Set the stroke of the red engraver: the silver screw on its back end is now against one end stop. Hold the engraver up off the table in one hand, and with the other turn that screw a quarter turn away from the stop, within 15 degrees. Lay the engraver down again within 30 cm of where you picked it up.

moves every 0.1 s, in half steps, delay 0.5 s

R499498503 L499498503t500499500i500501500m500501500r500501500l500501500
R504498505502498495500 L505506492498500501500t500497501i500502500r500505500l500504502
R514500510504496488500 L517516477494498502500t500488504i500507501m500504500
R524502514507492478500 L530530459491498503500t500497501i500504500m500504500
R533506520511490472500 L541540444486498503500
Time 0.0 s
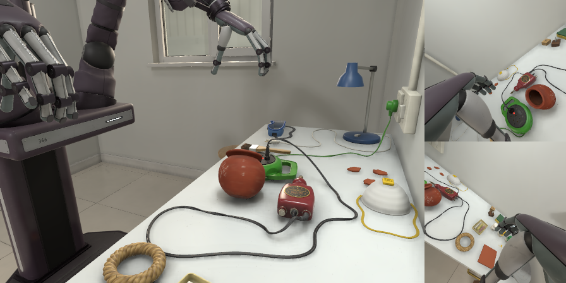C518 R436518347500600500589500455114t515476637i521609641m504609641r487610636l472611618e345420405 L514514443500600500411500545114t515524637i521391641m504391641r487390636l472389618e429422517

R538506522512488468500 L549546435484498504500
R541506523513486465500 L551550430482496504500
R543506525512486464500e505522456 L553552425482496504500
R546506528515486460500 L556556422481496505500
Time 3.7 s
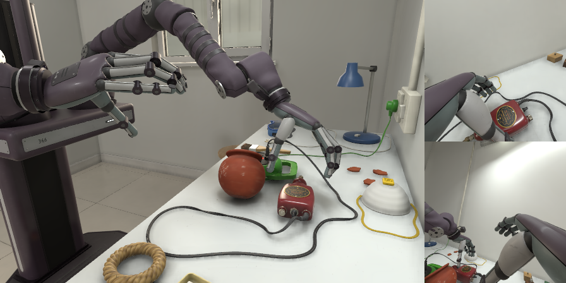C518 R473522366572556541569433473114t515476637i521609641m504609641r487610636l472611618e348454365 L542566394491595469408504538100t515515640i521400641m504400640r488399636l473398621e460475477

L497526497t500497500i500505500m500505500r500505500l500504500
Lt500496500i500505500m500505500r500505500l500505500
Lt500496500i500505500m500505500r500505500l500505500
Lt500496500i500505500m500505500r500505500l500505500
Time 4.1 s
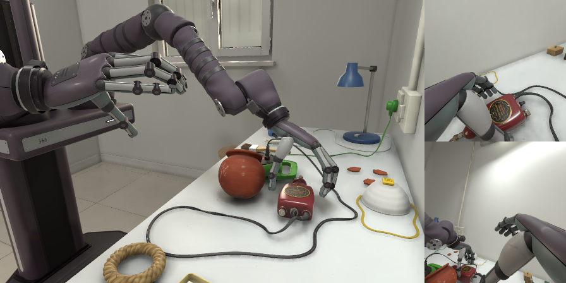C518 R473522366572556541569433473114t515476637i521609641m504609641r487610636l472611618e348454365 L542576392491595469408504538088t515509640i521406641m504405640r488405636l473403621e459482473

Lt500496500i501500500m500505500r500505500l500505500
Lt500496500i500499500m500505500r500505500l500505500
Rt504508502i500490501m500511498r499511497l497504497 Li500503500m500501500r500504500
Rt502510502i501487502 Lt500486500i499509499m500504499
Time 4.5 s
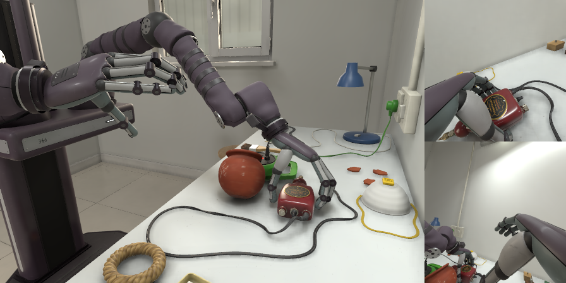C518 R473522366572556541569433473114t515476637i521609641m504609641r487610636l472611618e348454365 L541581391491595469408504538079t515506640i521412641m504411640r488411636l473408621e459485472

Rt500523505i502487502m500510499r499510498 Lt501476499i499514498m500507498r500503500
Rt499525504i501487501m500506500r499506499 Lt501472498i499515498m500508498r500504499
Rt500521502i500487500m500504500r499504499l499504498 Lt501471498i500517498m500510498l499502500
Rt501514500i499487500m500504500r500505499 Ll499503500
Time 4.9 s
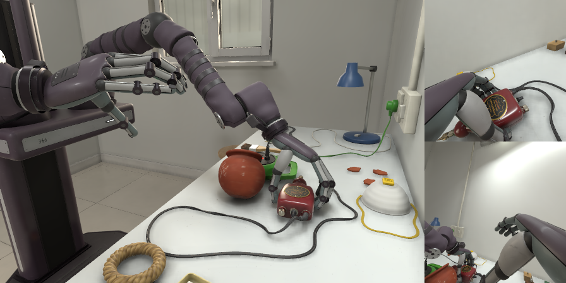C518 R473522366572556541569433473114t515476637i521609641m504610640r487610636l472611618e348454365 L541581391491595469408504538072t515502640i521413641m504416641r488418636l473416621e459485472

Rt502511499i499487499m500504500
Rt502511499i499487499m500504500r500503500l499504497 Ll500501500
Rt502512498i499489498m500504500l499504497
Rt501510498i500493499m500504500
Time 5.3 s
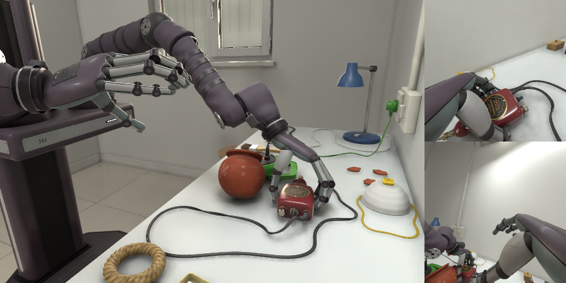C518 R473522366572556541569433473090t516502643i522591643m504623639r486624633l470611618e348454365 L541581391491595469408504538069t515499640i521415640m504416640r487418636l473417621e459485472

hold
hold
hold
R511500507502498499500 L500478504498500501500
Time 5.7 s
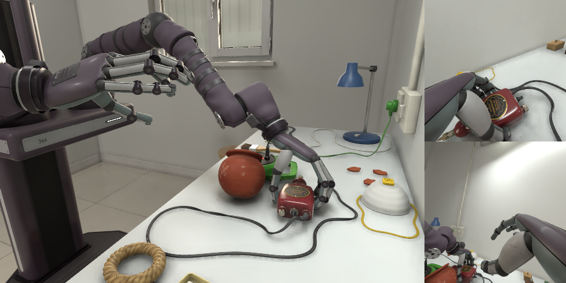C518 R473522366572556541569433473069t519517642i521574642m504628639r486628632l469614616e348454365 L541581391491595469408504538069t515499640i521415640m504416640r487419636l472419621e459485472

R523504511506498500500 L500456506496504501500
R536508517510498498500 L503426509494506502500
R546512521512500498500 L502402510491510503500e535450572
R554514525514500497500 L486390509488516507500e543448593
R563518526516500496500 L470392507484524510500e547460604
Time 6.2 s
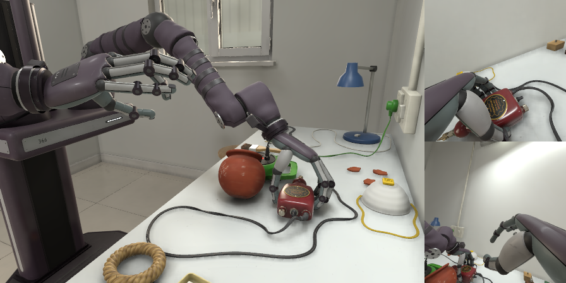C518 R473522366572556541569433473060t519525640i521569641m504632639r486628632l469614616e348454365 L541581391491595469408504538069t515499640i521415640m504416640r487419636l472419621e459485472

R564520530516498496500 L451408501481530511500e548478608
R562522530514498497500 L437426496477534513500e550502607
R553522529512500498500 L429442492475536513500e549524599
R548524531508500499500 L428448490475536513500e545542588
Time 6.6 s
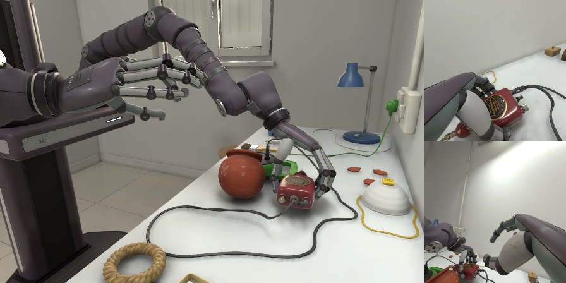C518 R478524368571554545569434470060t519525640i521569641m504632639r486628632l469614616e352458363 L541572392489594467409503540069t515500640i521415640m504416640r487419636l472419621e462479477

R538524529 L435452490475534513500e538552574
R532524529502500499500 L442458492479530512500e530554559
R526522525 L451466495483524511500e524550542
R521520522 L460472496486520509500e517544528
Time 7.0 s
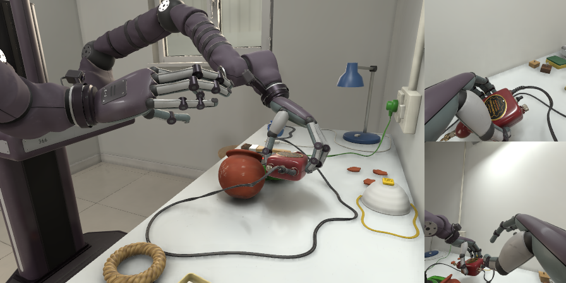C518 R489527372572548550568435465060t519525640i521569641m504631639r486628632l469614616e359467359 L535558392479590461415503553069t515500640i521415640m504416640r487419636l472419621e469473494

R516516520 L474482499
R512514515
L494492502
hold
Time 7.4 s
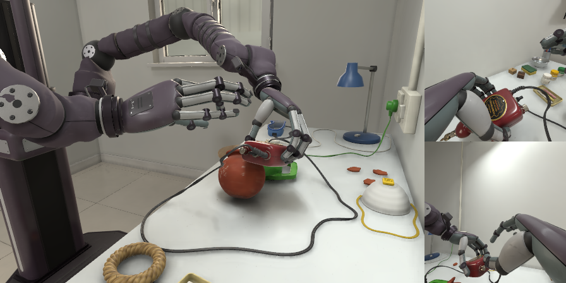C518 R496531377572546552568436463060t519525640i521569641m504631639r486628632l469614616e365474357 L523551390465582455426505567069t515500640i521415640m504416640r487419636l472419621e475479507

R500500504
hold
hold
hold
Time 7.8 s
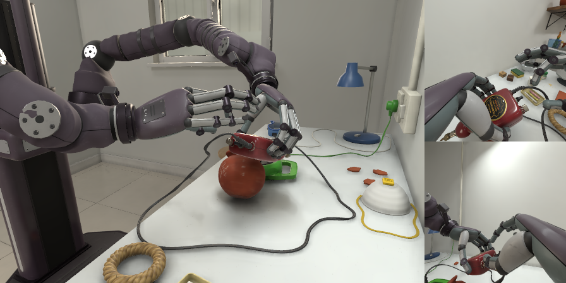C518 R499534380572546552568436463060t519525640i521569641m504631639r486628632l469614616e368478357 L518548389458578454432506573069t515500640i521415640m504416640r487419636l472419621e477483511

R502512506497502503500l500503498
R506526511496502506500 Lt503471498i499516498
R509540514494502507500
R509542514494502507500
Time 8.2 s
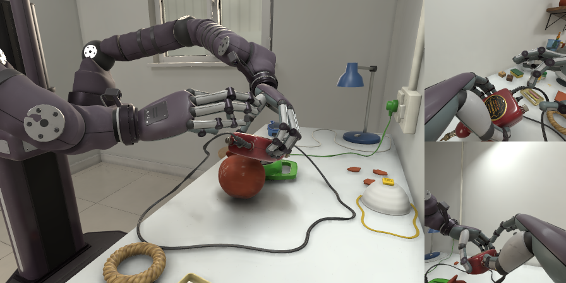C518 R500535380572546552567436463060t519525640i521569641m504631639r486628632l469614616e368478356 L518548389457578454432506573069t515500640i521415640m504416640r487419636l472419621e477484511

R509538512
R506532511
hold
hold
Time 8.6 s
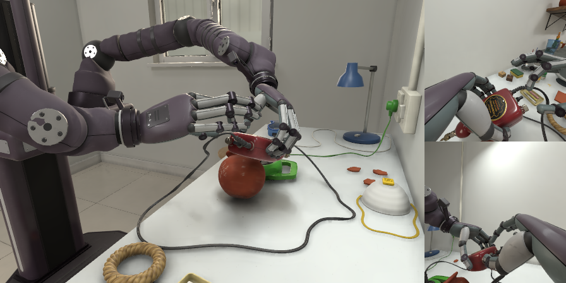C518 R500538381572548551568437463060t519525640i521569641m504631639r486628632l469614616e369479356 L518548389457578454432506573069t515500640i521415640m504416640r487419636l472419621e477484511

R499500503
hold
Rl499503498
hold
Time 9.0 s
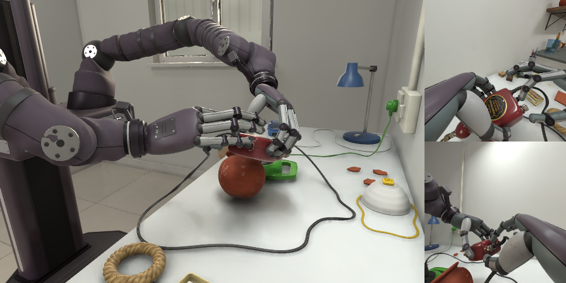C518 R502544382571551549570438464060t519525640i521569641m504631639r486628632l469615616e371483356 L518548389457578454432506573069t515500640i521415640m504416640r487419636l472419621e477484511

hold
R498498501l500503498
R497500499
Rl500503498
Rl500503498
Rl500503498
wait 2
Rt502519495i501495501
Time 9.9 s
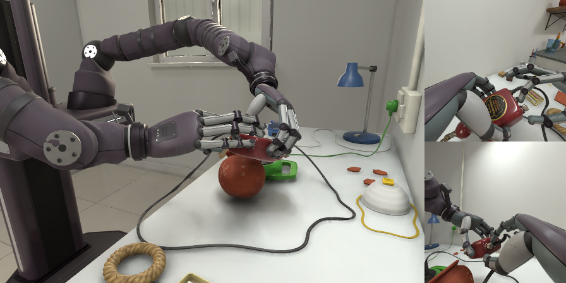C518 R502545382571551549570438464060t519525640i521569641m504631639r486628632l468617614e371484356 L518548389457578454432506573069t515500640i521415640m504416640r487419635l472419621e477484511

Rt502520495i501490498
Rt502518496
Rt501511497i500490497
Rt501514495
Rt501516495
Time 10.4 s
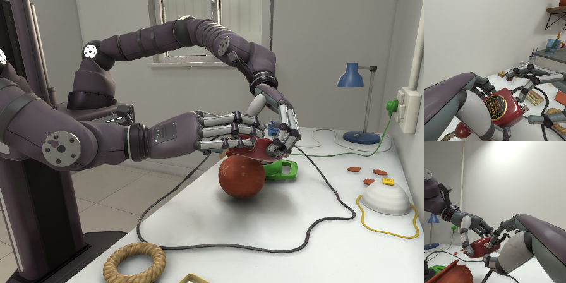C518 R502545382571551549570438464060t519526640i521569641m504631639r486628632l468621612e371484356 L518548389457578454432506573069t515500640i521415640m504416640r487419635l472419621e477484511

Rt501516495 Lt501472497
Rt501516494
Rt501513495i499489496
Rt500510496
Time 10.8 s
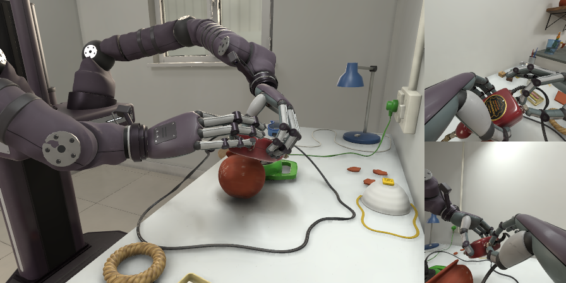C518 R502545382571551549570438464041t521542637i523564641m504631639r486628632l468621612e371484356 L518548389457578454432506573069t515500640i521415640m504416640r487419636l472419621e477484511

hold
hold
hold
hold
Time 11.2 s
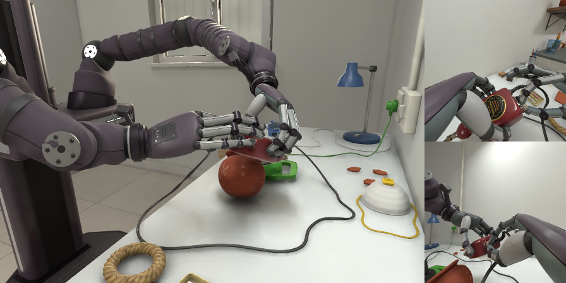C518 R502545382571551549569438464038t521546637i524566642m504631639r486628632l468621612e371484356 L518548389457578454432506573069t516499640i520415640m504416640r487419636l472419621e477484511

hold
R501498502493496492500
R502498499486490484500
R502498499477486477500
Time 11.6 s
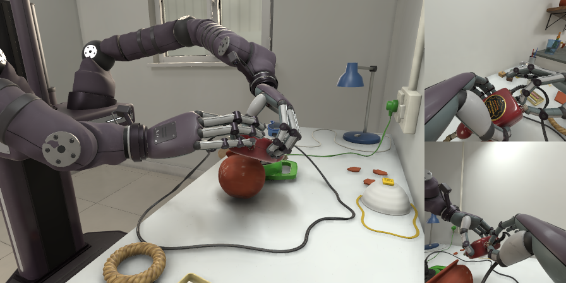C518 R502545382571551549569438464039t519545637i524566641m504631639r486628632l468621612e371484356 L518548389457578454432506573069t516499640i520415640m504416640r487419636l472419621e477484511

R504500499471482472500 Lt500472497r501504500
R504498499470480471500
R504498499467478469500
R503498497469478469500
R503498497467478469500
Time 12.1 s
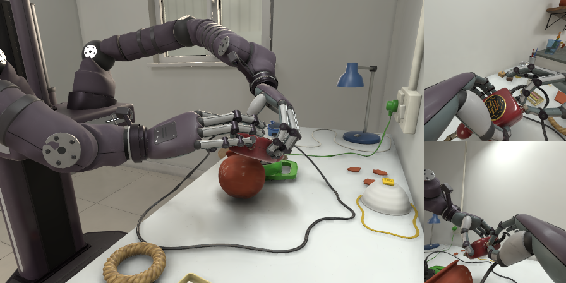C518 R502545382572549549567433468039t519545637i524565641m504631639r486628632l468621612e372486356 L518548389457578454432506573069t516499640i520415640m504416640r487419636l472419621e477484511

R504498499467480469500
R504498499467480469500
R506498498469480469500
R506496498469478469500
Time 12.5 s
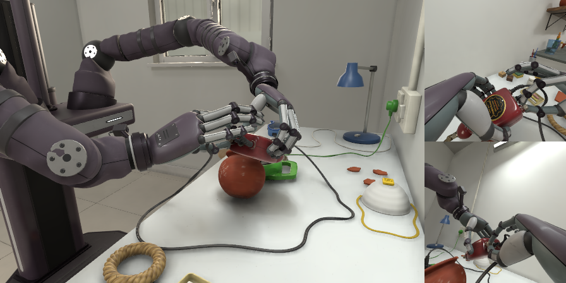C518 R503545381574546549559420486039t519545637i524565641m504631639r486628632l468621612e375489356 L518548389457578454432506573069t515499640i520415640m504416641r488419636l472419621e477484511

R506496498467478469500
R504496499467478469500 Lt499472497i500517498
R504494499467480469500
R504494499467480467500
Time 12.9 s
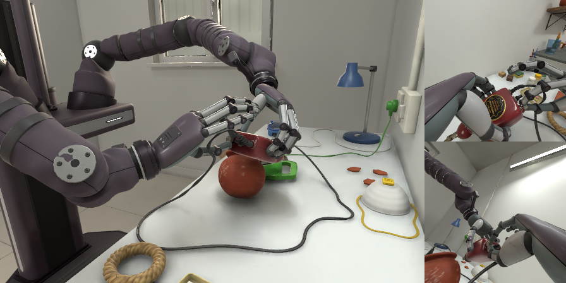C518 R504545381576542549544411508039t519545637i524566641m504631639r486628632l468621612e380493357 L518548389457578454432506573069t515499640i520415640m504416641r488419636l472419621e477484511

R504494500467480467500
R504494500467478467500
R504494500467478469500
R504492500470480471500
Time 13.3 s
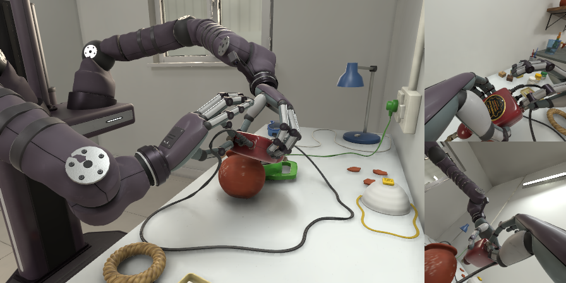C518 R505544380577537552526408529039t520545637i524566641m504631639r486628632l468621612e386497359 L518548389457578454432506573069t515499640i520415640m504416641r488419636l472419621e477484511

R504494500474484475500
R503494501480488482500
R501496502488492490500
hold
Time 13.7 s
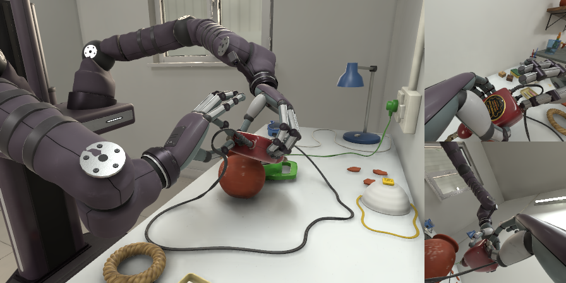C518 R505544380578533554505412547039t520545637i524566641m504631639r486628632l468621612e392501363 L518548389457578454432506573069t515499640i521415640m504416641r488418636l472419621e477484511

hold
hold
hold
Rt498478506i500506500
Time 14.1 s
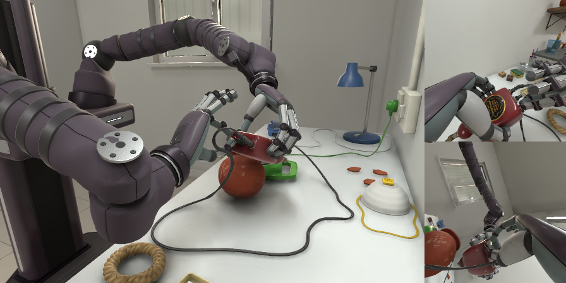C518 R506543380576530557486421560038t520546637i524566641m504631639r486628632l468621612e399504367 L518548389457578454432506573069t515499640i521415640m504416641r488418636l472419621e477484511

Rt500478506
Rt502477505
Rt499481502
Rt498492500i498499500
hold
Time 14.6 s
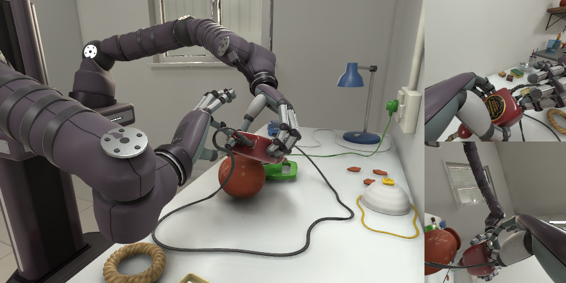C518 R506543380576530558484422561038t520546637i524566641m504631639r486628632l468621612e400505368 L518548389457578454432506573069t515499640i521415640m504416641r488418636l472419621e477484511

Rt498501499i498498500
Rt499504499i498499500
Rt499506499
Rt500508498
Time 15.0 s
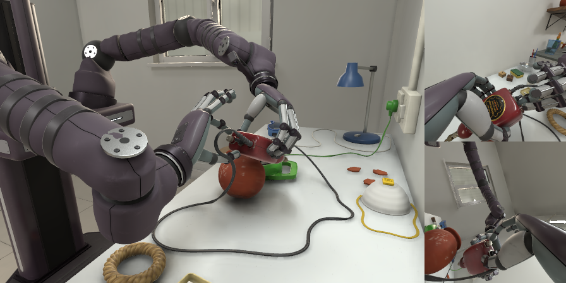C518 R506543380576530557484422561069t521518643i524572641m504631639r486628632l468621612e400505368 L518547389457578454432506573069t515499640i521415640m504416641r488418636l472419621e477484511

Rt500507498
hold
hold
hold
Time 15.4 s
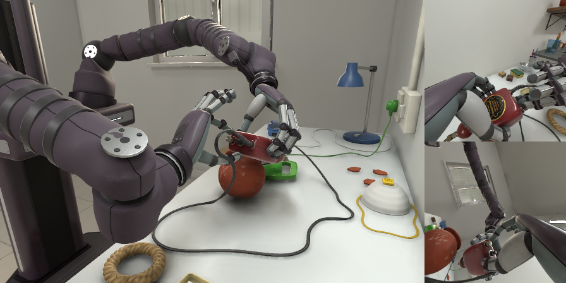C518 R506543380576530557484423561066t519520642i521570641m504631639r486628632l468621612e400505368 L518548389457578454432506573069t515499640i521415640m504416641r488418636l472419621e477484511

hold
hold
R496496501 Lt501473498m501510498r500504499
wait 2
R499496503
hold
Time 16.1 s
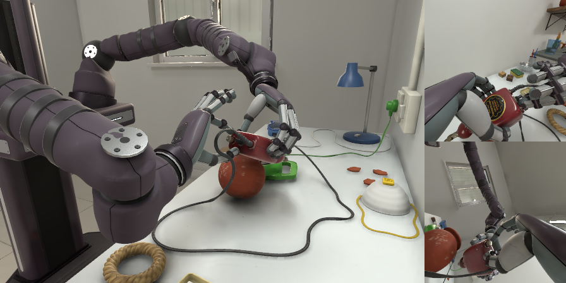C518 R506543380576530557484423561058t520528640i521570641m504631639r486628632l468621612e400505368 L518548389457578454432506573069t515499640i521415640m504416641r488418636l472419621e477484511

hold
R488488496
R477478489500502500500
R467464485505506507500
R465454485512512515500
R466450489517516524500
R468448493520518527500
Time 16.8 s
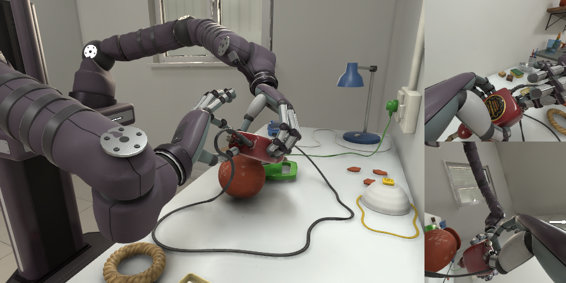C518 R506543380576530557484423561058t520528640i521570641m504631639r486628632l468621612e400504368 L518548389457578454432506573069t515499640i521415640m504416641r487419636l472419621e477484511

R471450496521520528500
R473450497521520528500
R476456498520518527500
R478460498517516524500
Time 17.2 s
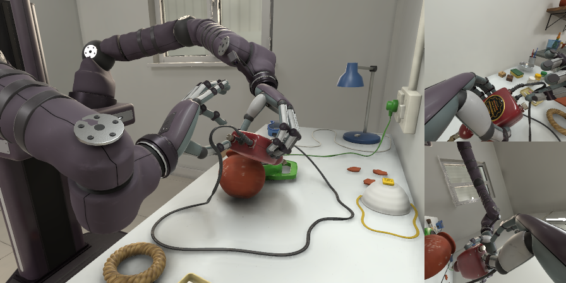C518 R501536377577532555493419558058t520528640i521570641m504631639r486628632l468621612e391496362 L518547389457578454432506573069t515499640i521415640m504416641r487419636l472419621e477484511

R480468499516514520500
R485472499512512515500
R490482502508506510500
hold
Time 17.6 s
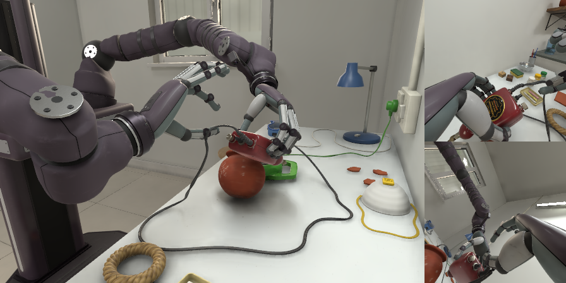C518 R497529375578538550512413547058t520528640i521570641m504631639r486628632l468621612e380484359 L518548389457578454432506573069t515500640i521415640m504416641r487419636l472419621e477484511

R497494503501500502500
hold
hold
R499498503
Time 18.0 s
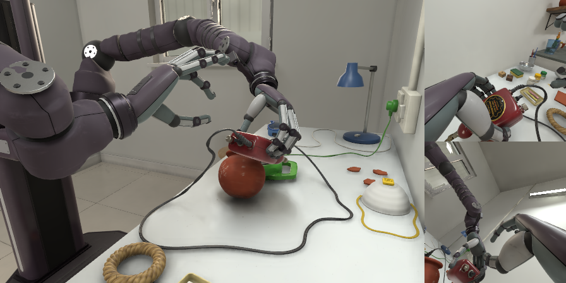C518 R495525375577542548523411539058t519528640i521570641m504631639r486628632l468621612e375479358 L518548389457578454432506573069t515500640i521415640m504416641r487419636l472419621e477484511

L505498502501498497500
L513504501507494495500
L528512500514488491500
L540520500520482486500
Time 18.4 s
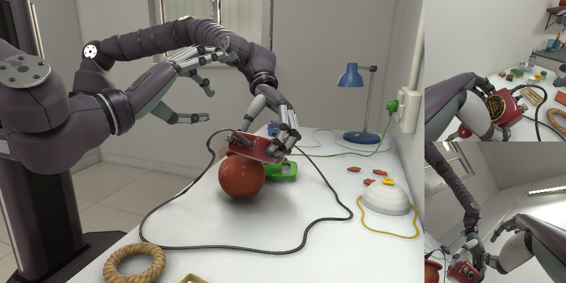C518 R494524375577542548525411539058t519528640i521570641m504631639r486628632l468621612e374477359 L518548389457578454432506573069t515500640i521415640m504416641r487419636l472419621e477484511

L551526498525478482500
L558528500527474480500
L561532499528472479500
L562534501528472479500
L560542501528474479500
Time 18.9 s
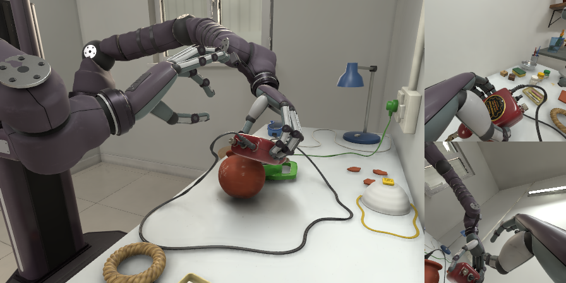C518 R494525375577542548525411539058t519528640i521570641m504631639r486628632l468621612e374477359 L520549389460580455430505572069t515500640i521415640m504416641r487419636l472419621e476482509

L551560507527476480500
L540572511523480481500
L527578516518484485500
L517572517513488489500
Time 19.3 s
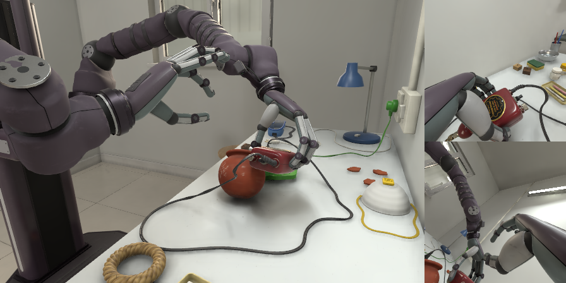C518 R494525375577542548525411539058t519528640i521570641m504631639r486628632l468621612e374477359 L531556388475590465421502561069t515499640i521415640m504416641r487419636l472419621e470476493

L509564518508492493500
L504550516506494493500
L501538515
L501522508
